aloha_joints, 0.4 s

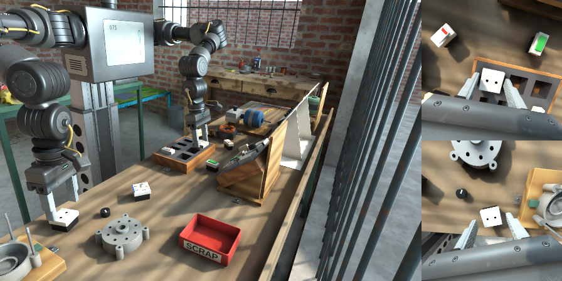R joints 100 66 -124 90 -65 4 -85, 460 -550 62, 0 0 -100, 32 -95 0, 62. L joints 94 -7 -118 85 -63 -4 3, 522 -21 56, 19 0 -98, 0 -100 0, 55. Torso joints 762. Base. Camera 978 -828 457, -42 82 -39, 88 48 6
[1.649, -0.125, -2.055, 1.490, -1.094, -0.073, 0.055, 0.50, 1.750, 1.147, -2.164, 1.566, -1.143, 0.074, -1.481, 0.56, 0.762, 0.000, 0.000, 0.000]

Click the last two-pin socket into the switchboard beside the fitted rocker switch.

[1.657, -0.119, -2.047, 1.496, -1.100, -0.063, 0.059, 0.54, 1.681, 1.138, -2.165, 1.551, -1.079, 0.054, -1.482, 0.29, 0.762, 0.000, 0.000, 0.000]
